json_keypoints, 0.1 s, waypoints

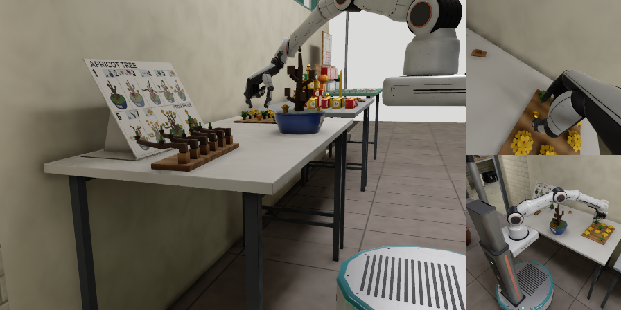R 751 -373 826, -3 18 -98, 100 8 -2, 33, tips 21 29 177, 21 104 178, 9 62 105, -14 57 94, -30 55 85. Base. Camera 128 1374 945, 39 -90 -19, -92 -39 -2
{"arm": {"points": [754.2, -394.0, 944.1, 724.4, -374.9, 826.5, 776.7, -370.7, 825.6], "thumb": [21.1, 29.2, 176.5], "index": [20.9, 104.3, 177.8], "middle": [9.2, 61.8, 104.8], "ring": [-14.0, 56.7, 93.6], "little": [-30.0, 55.5, 84.6]}, "base": [0.0, 0.0, 0.000]}

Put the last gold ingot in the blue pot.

{"arm": {"points": [755.9, -393.4, 939.4, 727.0, -374.3, 821.6, 778.6, -369.6, 821.1], "thumb": [21.2, 29.3, 176.5], "index": [20.8, 103.8, 177.7], "middle": [9.1, 62.1, 104.7], "ring": [-14.5, 56.3, 93.1], "little": [-30.5, 56.3, 83.6]}, "base": [-0.5, -0.7, 0.000]}
